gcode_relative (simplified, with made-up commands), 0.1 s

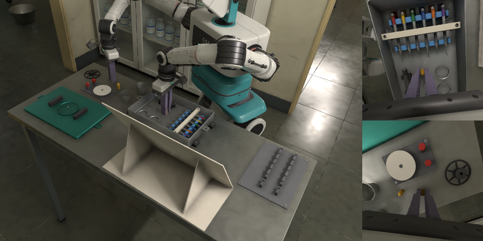R 459 -287 871, 0 0 -100, -11 -99 0, 13. L 362 48 875, 0 0 -100, 91 40 0, 13. Base. Camera 893 914 1714, -43 -61 -66, -84 54 5

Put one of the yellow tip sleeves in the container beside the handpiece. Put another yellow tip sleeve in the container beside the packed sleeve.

T1 G91 G1 X0.0 Y0.0 Z0.0 A0.0 B0.0 C0.0 S0.0
T2 G91 G1 X0.0 Y0.0 Z0.0 A0.0 B0.0 C0.0 S27.8
